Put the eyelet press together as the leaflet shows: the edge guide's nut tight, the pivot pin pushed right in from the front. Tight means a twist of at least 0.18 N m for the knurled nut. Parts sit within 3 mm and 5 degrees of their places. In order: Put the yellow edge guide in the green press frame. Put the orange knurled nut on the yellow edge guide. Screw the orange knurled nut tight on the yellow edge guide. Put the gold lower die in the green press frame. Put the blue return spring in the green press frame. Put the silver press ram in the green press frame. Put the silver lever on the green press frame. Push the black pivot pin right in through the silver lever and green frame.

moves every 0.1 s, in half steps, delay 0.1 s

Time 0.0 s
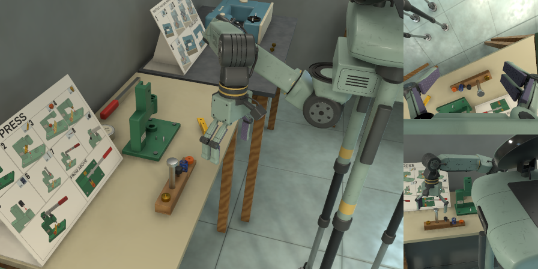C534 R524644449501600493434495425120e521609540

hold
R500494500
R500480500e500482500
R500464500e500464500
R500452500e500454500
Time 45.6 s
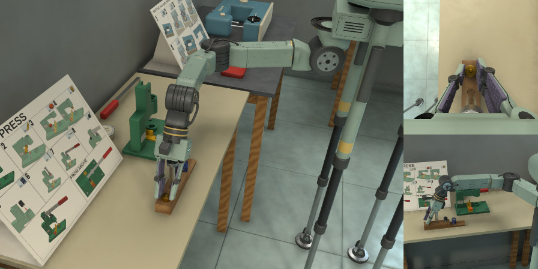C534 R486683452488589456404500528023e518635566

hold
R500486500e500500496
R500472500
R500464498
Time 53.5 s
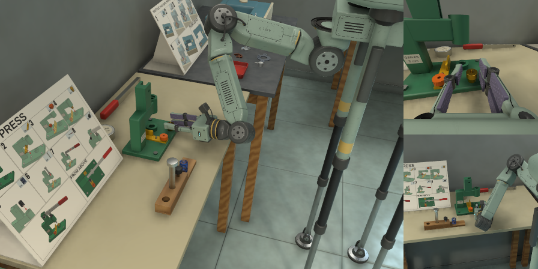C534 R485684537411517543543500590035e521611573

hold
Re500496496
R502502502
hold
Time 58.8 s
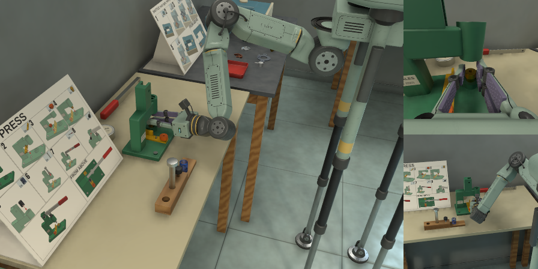C534 R470683538411517543544499590023e522607575

hold
hold
R500502500498500500514
R500502500498500500509
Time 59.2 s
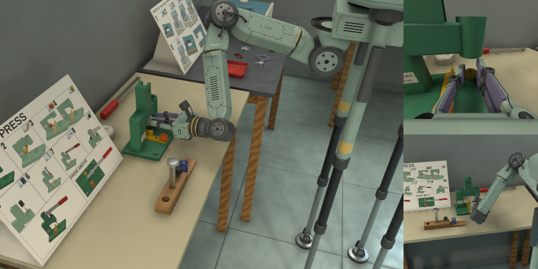C534 R470683538411517543544499590023e521608574

hold
hold
hold
hold
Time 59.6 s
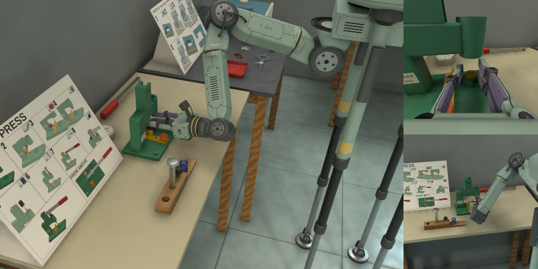C534 R470683538411517543543500590032e521608575

R506500498
R525494489
R543488480498500496500e503488488
R547482476493500484500
R545478478487502473500
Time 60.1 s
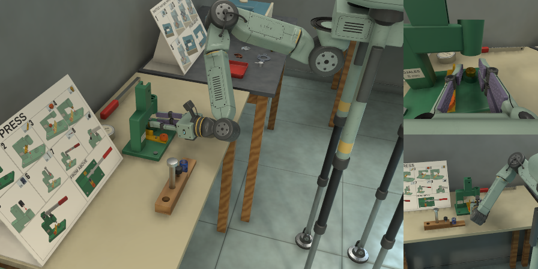C534 R474682535411518542543500590033e522607573

R545476480483502469500
R543478480485500469500
R527484487491500482500
hold
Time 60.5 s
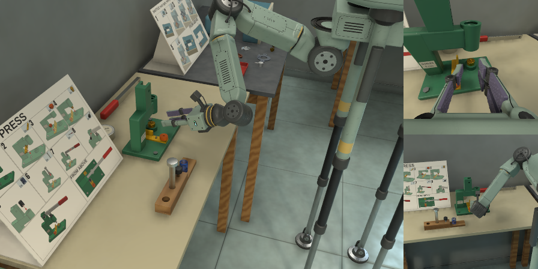C534 R484677530418541540544500590033e525600579

hold
hold
R505494480498486492503
R510490458495474484500e504504536
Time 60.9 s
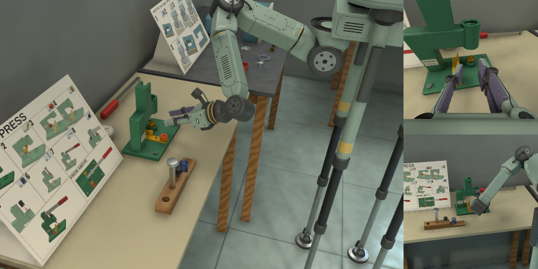C534 R485677530419544539544501590033e525599580

R512488450495470482500e502514548
R510490450495468480500e502524552
R512492452495468480500e502526548
R512494452495468482500e500536544
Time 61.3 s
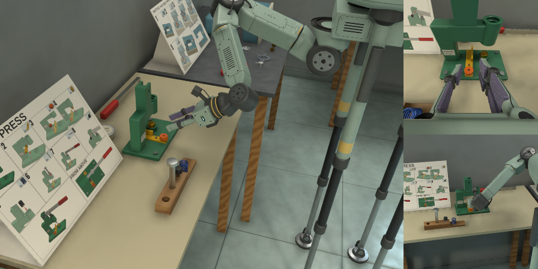C534 R488674520419556520524499597036e526601589

R512498450497466482500e500528534
R512500449499466480500
R512500449501468480500
R514502451501468480500
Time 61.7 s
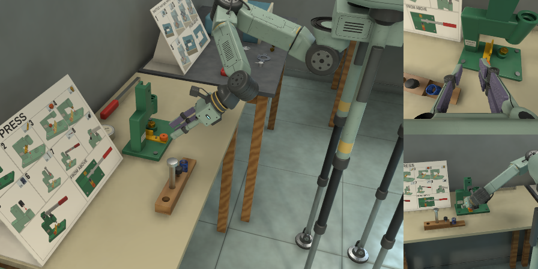C534 R490674509426567500500500600036e526606595

R514506453501468480500
R514506453503468480500
R514508451505468480500
R514510451505468482500
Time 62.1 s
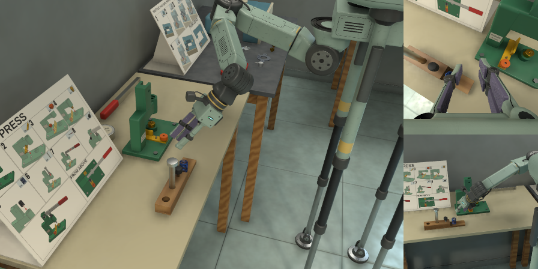C534 R493674499439578485476500597036e526607596

R514514453507468482500
R512514456507470484500
R507508472504480490500
hold
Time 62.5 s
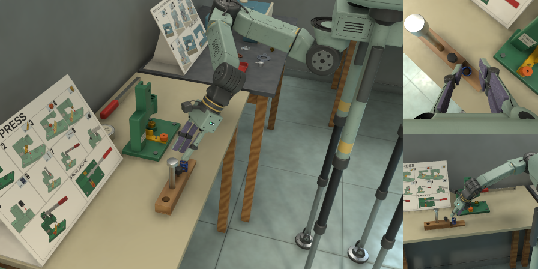C534 R496677488454586477454500589036e524610592

hold
R500500500
hold
R500504500
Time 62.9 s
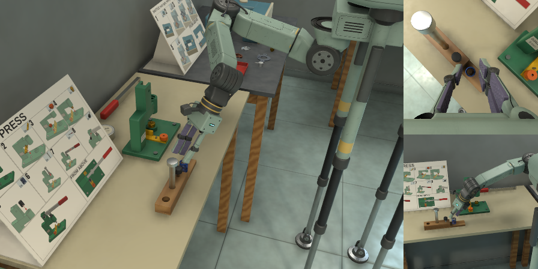C534 R496677487456586476451500587036e524610591

R500510500
R500512500
R500512500
R502512500
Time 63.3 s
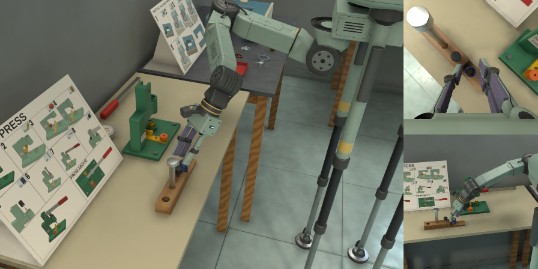C534 R496679487456586476452500587036e523611591

R502510500
R500510500
R500512500
R500512500
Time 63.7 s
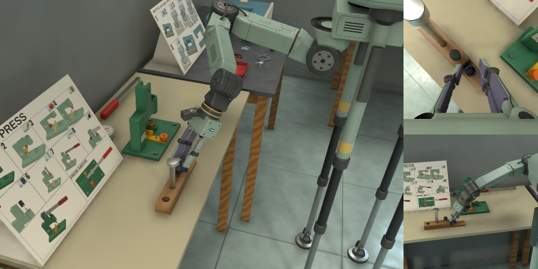C534 R497682487456586476452500588036e523612591

R500512500
R500510500500500498500
R500512500
R500510500
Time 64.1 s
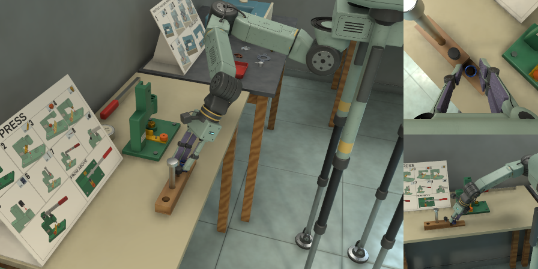C534 R497684487457587476452500588036e523614591

hold
hold
R500500500500500500465
hold
hold
